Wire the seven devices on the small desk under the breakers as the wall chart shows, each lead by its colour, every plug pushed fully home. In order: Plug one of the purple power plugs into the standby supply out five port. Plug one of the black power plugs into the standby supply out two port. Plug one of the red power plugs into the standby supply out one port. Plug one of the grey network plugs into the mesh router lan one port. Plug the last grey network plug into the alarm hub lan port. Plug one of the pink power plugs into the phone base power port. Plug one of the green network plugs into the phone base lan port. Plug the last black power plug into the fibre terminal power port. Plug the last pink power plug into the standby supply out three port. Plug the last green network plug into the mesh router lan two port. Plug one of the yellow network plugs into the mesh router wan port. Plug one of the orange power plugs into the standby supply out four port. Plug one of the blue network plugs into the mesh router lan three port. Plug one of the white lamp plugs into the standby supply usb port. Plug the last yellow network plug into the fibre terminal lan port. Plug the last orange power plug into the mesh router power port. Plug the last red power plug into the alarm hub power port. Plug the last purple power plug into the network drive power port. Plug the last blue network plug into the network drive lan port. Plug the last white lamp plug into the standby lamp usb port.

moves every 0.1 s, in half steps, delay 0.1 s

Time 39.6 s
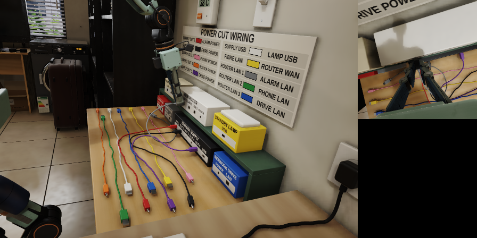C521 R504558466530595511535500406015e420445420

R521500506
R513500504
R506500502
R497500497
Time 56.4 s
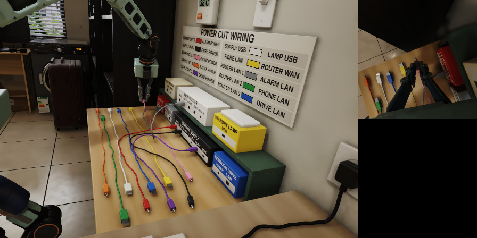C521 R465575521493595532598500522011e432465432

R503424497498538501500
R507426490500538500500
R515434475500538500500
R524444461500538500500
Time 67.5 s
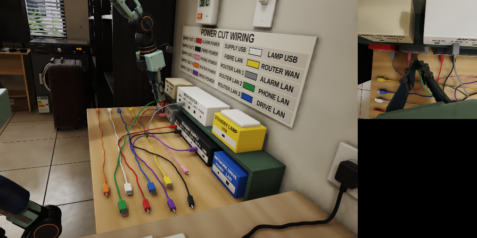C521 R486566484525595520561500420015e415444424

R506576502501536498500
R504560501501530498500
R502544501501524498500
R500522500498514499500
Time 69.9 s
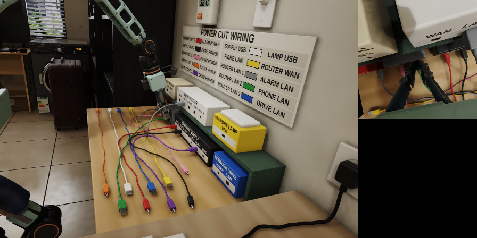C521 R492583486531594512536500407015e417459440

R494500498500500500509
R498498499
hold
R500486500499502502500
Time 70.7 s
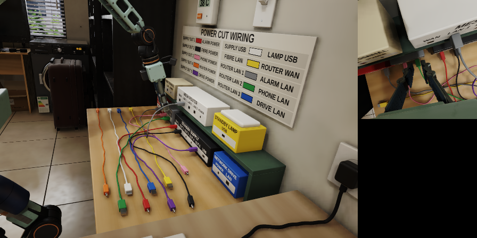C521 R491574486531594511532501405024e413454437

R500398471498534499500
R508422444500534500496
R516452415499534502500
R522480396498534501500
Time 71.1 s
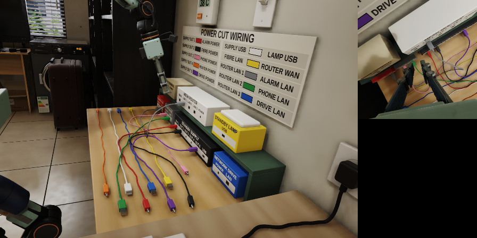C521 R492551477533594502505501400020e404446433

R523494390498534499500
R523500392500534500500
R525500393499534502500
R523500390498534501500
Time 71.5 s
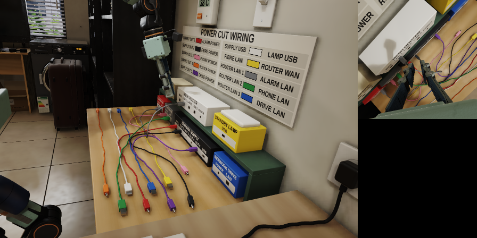C521 R496550456533594495482501402020e403441427

R523500390498534499500e509498490
R523500392498534499500
R522500394500534500500
R523500390500534500500
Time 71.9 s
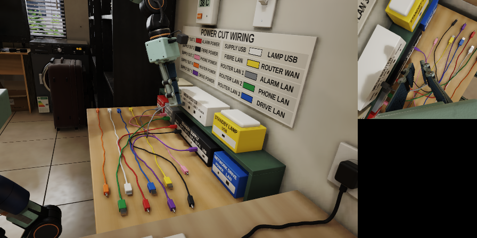C521 R502550429529594485454500411020e406440424

R523500392498534499500
R522500394498534501500
R523500392499534502500
R524500388500534500500
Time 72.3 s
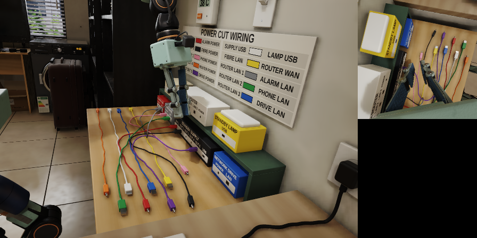C521 R506550408525595479435500424020e412440421

R523502392498534499500
R523504392498534499500
R522510394500532500500
R519532406500532500500
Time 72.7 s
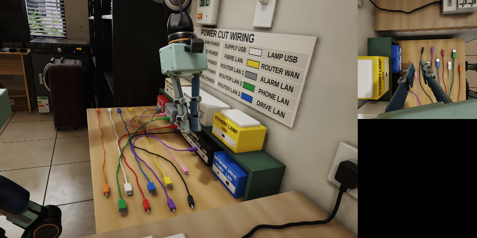C521 R511550384518595473418500443020e421444417

R514566431498534499500
R509588461498534499500
R505592483498534499500
R501578496499530498500
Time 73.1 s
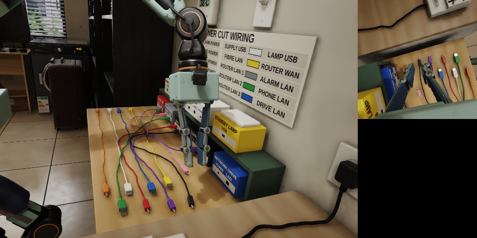C521 R514565368509595469405499469020e434454416

R498560501501524498500
R498536501500516500500
R499514502500506500500
hold
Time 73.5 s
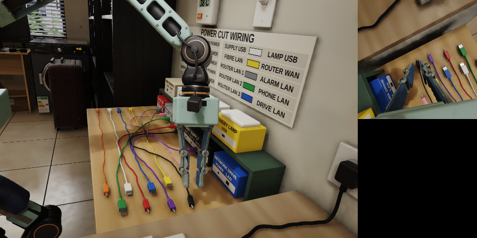C521 R514577368504594467401499485020e441464419

R500500500
Re498502506
hold
hold
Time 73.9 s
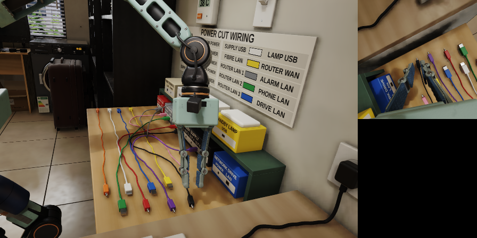C521 R514577368504595468401499484020e442464419

hold
R500512500501502498500
R500526500501504498500
R500534500500504500500
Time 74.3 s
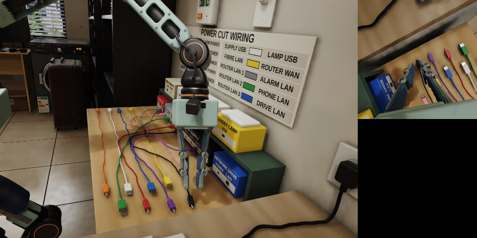C521 R514579368505595468401500485020e442465420

R500536500
R500528500
R500518500
R500510500
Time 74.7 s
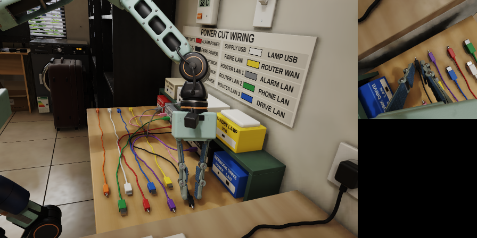C521 R514585368504595468401500487020e444469420

hold
hold
R499498502500500500480
hold
R500500500
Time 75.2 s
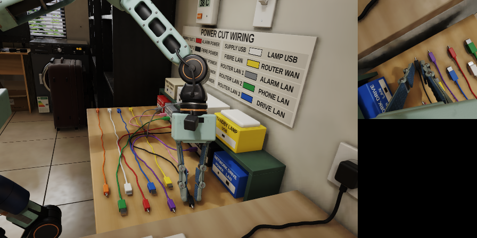C521 R514586368504595468401500487020e445470420

hold
hold
hold
hold
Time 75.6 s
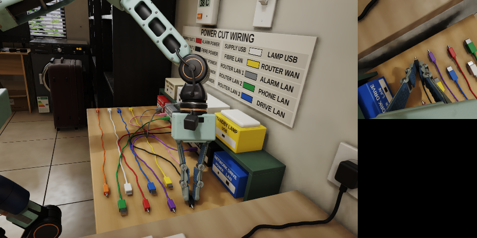C521 R514586368504595468401500487011e445470420

hold
R500472500500498500500
R500442500500494500500
R500414500500484500500
R500402500500474500500
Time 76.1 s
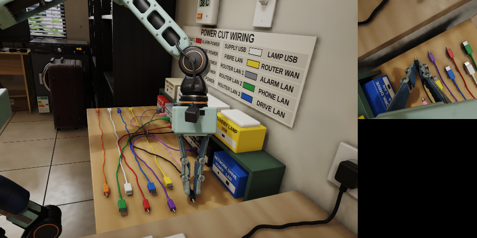C521 R514580368505595468401500485011e442466420

R498396506500470500500
R496400515499470502500
R490418543499470502500
R481442572499468502500
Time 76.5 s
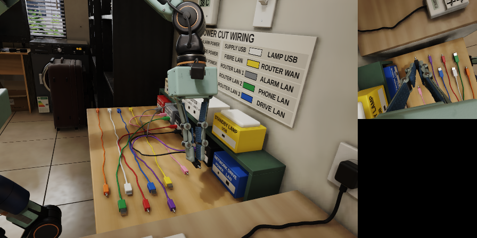C521 R514560369512595470406501466011e431450416

R474470590498468501500
R471490600499470502500
R473500602500470500500
R473500602500468500500
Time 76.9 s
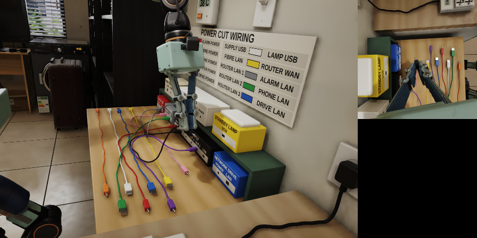C521 R508549388519594473418500442011e418442418

R470500604500468500500
R470502604501470502500e462492518
R471502602501468502500
R473500602502468501500
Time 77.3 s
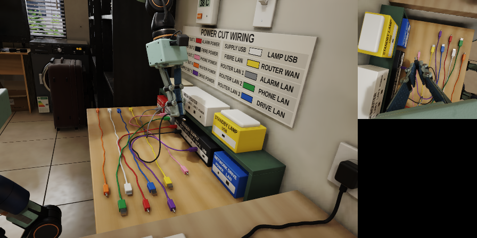C521 R502550411525594478435500424011e408440422

R471498602500468500500
R470500604500468500500
R471502602500468500500
R470500604502468501500
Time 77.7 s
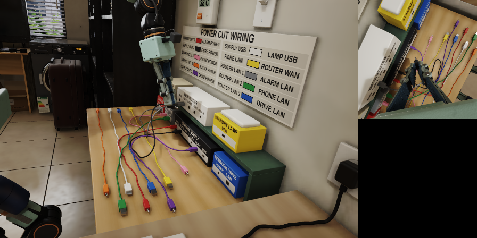C521 R496549434529594485455499411011e402439425

R470500604502468501500
R472500604502468501500
R473500602500468500500
R471500602500468500500
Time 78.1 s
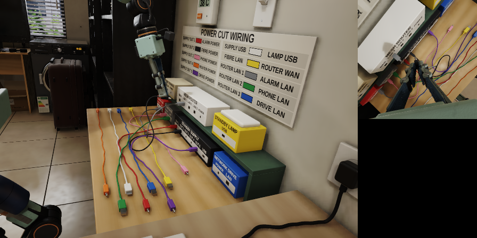C521 R489550457532595493478500402011e399440428

R470500604502468501500
R470500604502468501500
R475504603502468501500
R483510603502468501500
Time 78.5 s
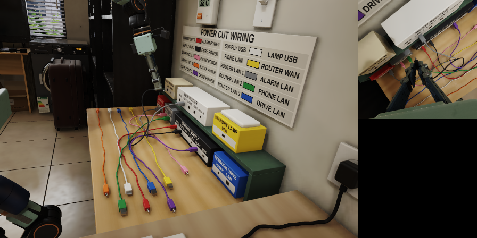C521 R483550479532595500502499400011e398443433

R505524585500470500500
R524536563502470501500
R533536539502474501500
R532528520502478499500
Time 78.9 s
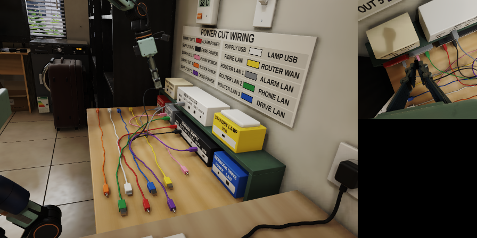C521 R482553497531595506523498403011e403450439

R519516507502488499500
hold
hold
hold
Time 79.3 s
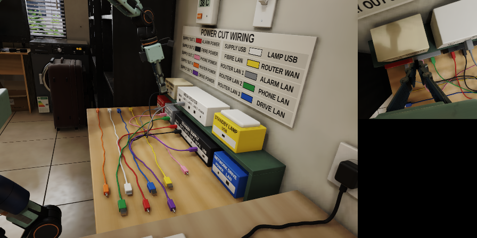C521 R487558501530595511535500406011e408453440

R504500499
R508500500
R510502503
R511500505
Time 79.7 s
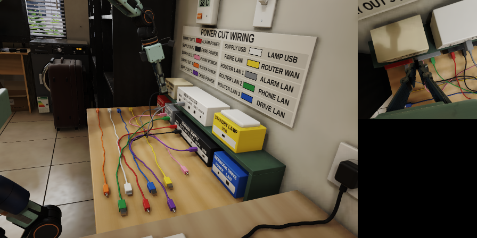C521 R488558501531595511535500406011e408454440

R513500506501500498500
R515500504
R519500506
R523500507
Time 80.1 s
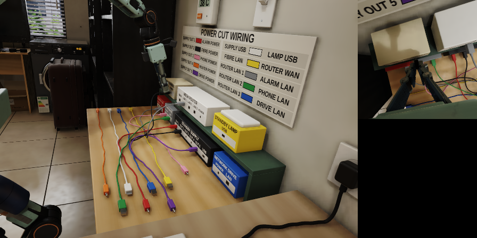C521 R490559502530595511535499406011e410455441

R521500506
R513500504
R502500499
R495500496
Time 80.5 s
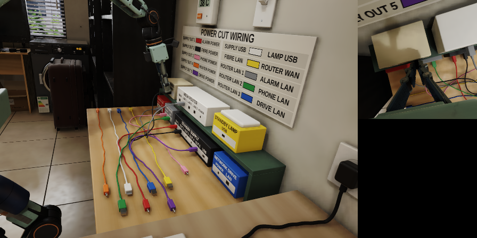C521 R491559503530595511535499406011e411457441

hold
R495498496
hold
hold
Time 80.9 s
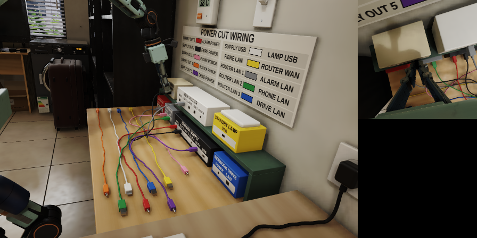C521 R491559503531594512535500406011e410455441

R495498496498500501514
R495498496498500501509
hold
hold
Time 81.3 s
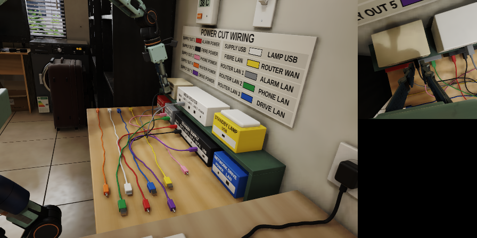C521 R491558502531594511535499406019e410455441

R495492496e489494501
R482470489500502500500e476478491
R475454470500508500500
R485452435500522500500
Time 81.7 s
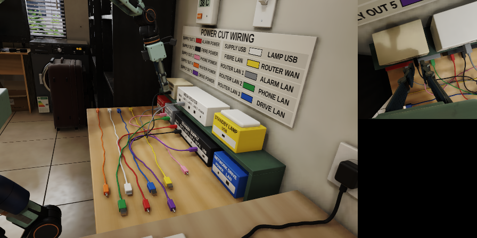C521 R489556501531594511535499406020e407453440

R502466407500532500500
R517486397499536502500
R527498393499538502500
R531502390500538500500
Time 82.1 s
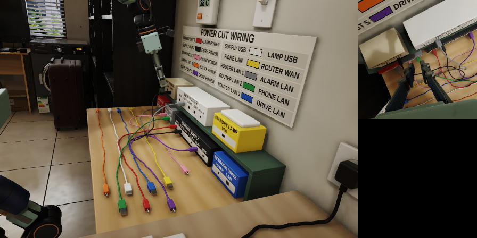C521 R488548483533594505514500401020e402444433

R530502390498538499500
R529502392498536501500
R529502392498536501500
R529502392500536500500
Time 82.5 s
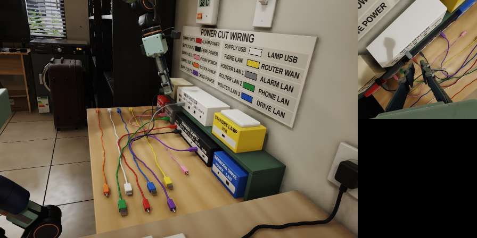C521 R495549459533594495486500401020e403441428

R529502392500536500500
R530502390498538499500
R531502392498538499500
R528502394499536502500e526508497
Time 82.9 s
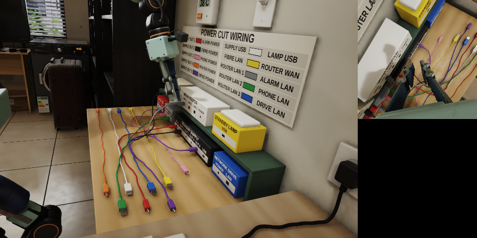C521 R501549438530595488462500407020e406440424

R529504392499536502500e530512496
R528512394498536499500
R526528403498536499500
R521560427498536499500
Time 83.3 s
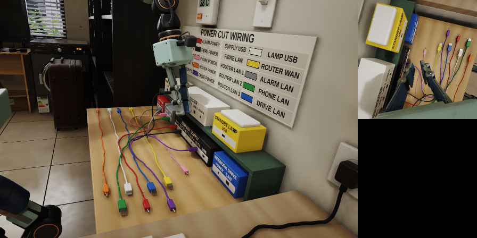C521 R507550414525595480438500421020e413442423

R513584454500538500500
R504592478500536500500
R500582494499534498500
R499562502499528498500
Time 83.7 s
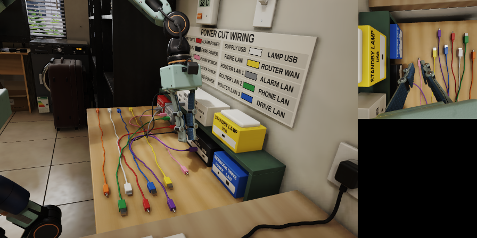C521 R510567400517595473417499445020e425453427

R499544502500520500500
R500520500
hold
hold
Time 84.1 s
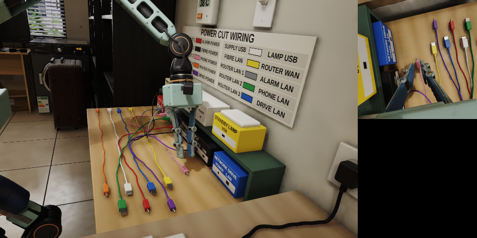C521 R510577400513594470409499458020e429461432

hold
R500514500501502498500
R500528500
R500536500
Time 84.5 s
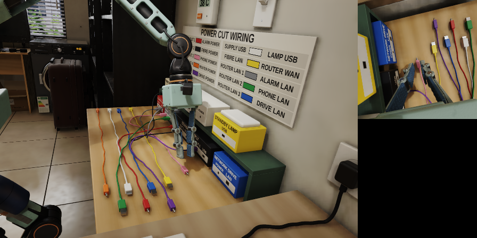C521 R510577400513595470409500458020e429462432

R500534500
R500528500
R500518500
R500508500
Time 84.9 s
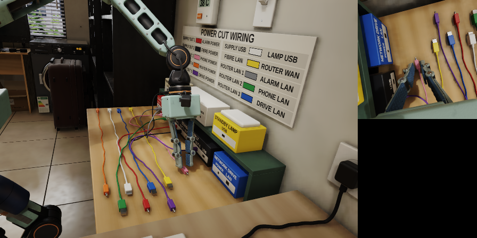C521 R510585400513594470409500459020e432466433

hold
hold
R500500500500500500480
hold
hold
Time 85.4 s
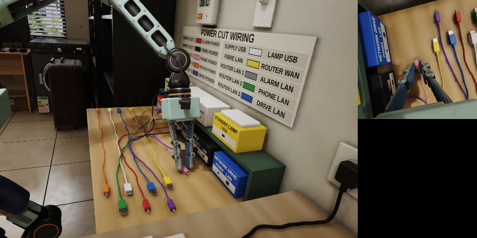C521 R510586400513594470409500459020e432466433

hold
hold
hold
hold
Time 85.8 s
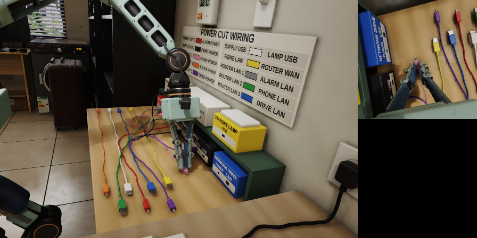C521 R510586400513594470409500459011e432466433

hold
R500480500500498500500
R500454500500494500500
R500432500500482500500
R500422500500470500500
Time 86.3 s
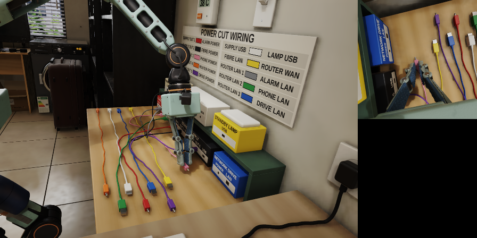C521 R510581400514594471410500457011e430463432

R500416500500466500500
R499416502500464500500
R499420512499464502500
R495426526499464502500
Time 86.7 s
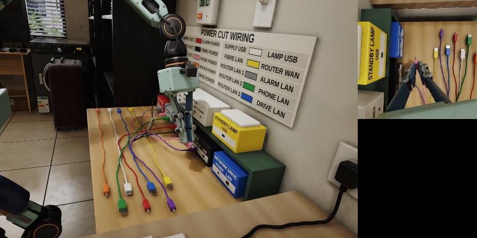C521 R510563400522594476424501436011e422449424

R490442549498464499500
R483462568498464499500
R481482580499464502500
R481496582499464502500
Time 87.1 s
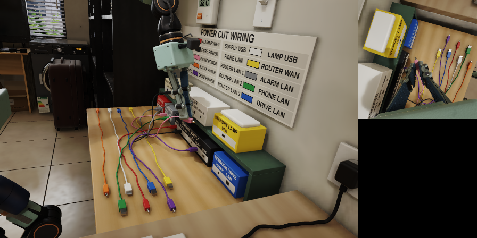C521 R508550410528594482444500417011e413440419

R481502582500464500500
R481504582500464500500
R483512580502464501500
R485528575502464501500
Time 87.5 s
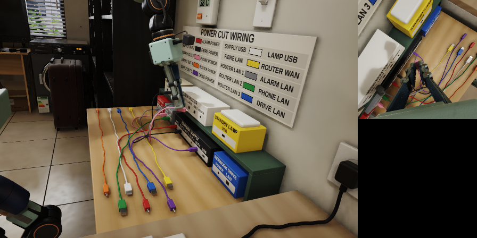C521 R504550428531594489469499405011e408438419

R492552556502464501500
R500570537502462501500
R505580520502464501500
R506582508500464500500
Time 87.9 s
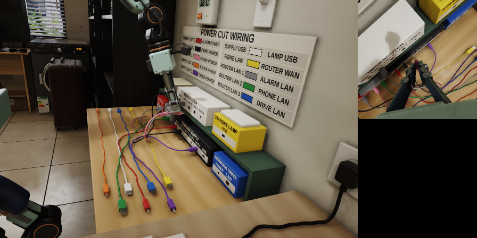C521 R502558440532595497493499400011e413441421

R508578502501462498500
R508568502502464499500
R504552501502470501500
R502536501502476501500
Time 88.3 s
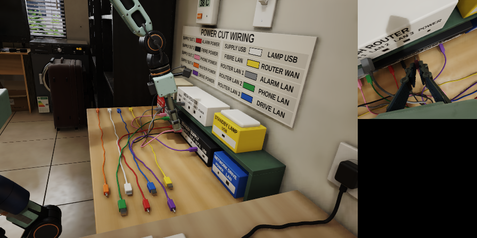C521 R503575443532594506522499402011e425447418

R502518501
R501506498500496500500
hold
hold
